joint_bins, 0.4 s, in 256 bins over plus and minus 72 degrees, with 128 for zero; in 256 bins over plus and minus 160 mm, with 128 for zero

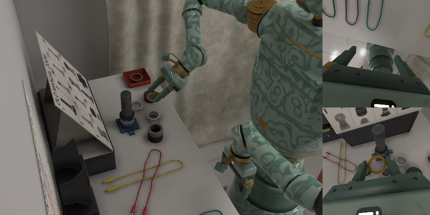R joints 80 75 -113 137 23 -74 -64, 431 -309 957, 77 -4 -64, -5 -100 0, 53. L joints 76 40 -94 125 100 -103 118, 343 136 918, 0 0 -100, 0 -100 0, 110. Torso joints 371. Base. Camera 849 671 1874, -31 -67 -68, -92 40 2

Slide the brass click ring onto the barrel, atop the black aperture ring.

141 136 136 126 149 137 107 100 128 128 128 128 128 128 128 255 128 128 128 128
